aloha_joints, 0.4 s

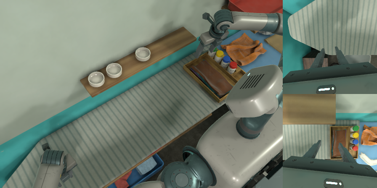R joints 81 69 -77 126 79 -91 66, 523 -380 258, 21 -4 -98, -18 -98 0, 76. L joints 99 86 -118 124 -105 70 -133, 429 491 132, 10 1 -99, 11 -99 0, 45. Torso joints 760. Base. Camera -56 485 1312, 44 -36 -82, -61 -79 2
[1.731, 1.506, -2.064, 2.163, -1.834, 1.214, -2.326, 0.35, 1.421, 1.208, -1.338, 2.191, 1.380, -1.589, 1.146, 0.60, 0.760, 0.000, 0.000, 0.000]

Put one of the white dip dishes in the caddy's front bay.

[1.736, 1.508, -2.068, 2.164, -1.833, 1.214, -2.327, 0.35, 1.516, 1.000, -1.315, 2.156, 1.465, -1.698, 1.256, 0.60, 0.760, 0.000, 0.000, 0.000]
